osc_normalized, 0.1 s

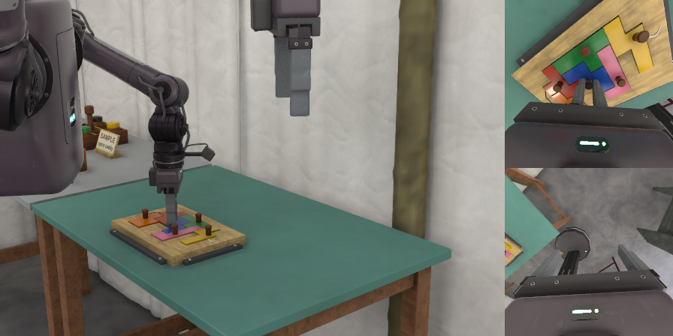R 431 -274 432, 0 0 -100, 0 -100 0, 110. L 264 409 44, -1 0 -100, -9 -100 0, 13. Base. Camera 309 -1069 573, 9 96 -27, 99 -10 -2

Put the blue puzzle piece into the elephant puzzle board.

[0.000, 0.000, 0.000, 0.000, 0.000, 0.000, -1.00, 0.000, 0.000, 0.000, 0.000, 0.000, 0.000, 0.37, 0.000, 0.000, 0.000]
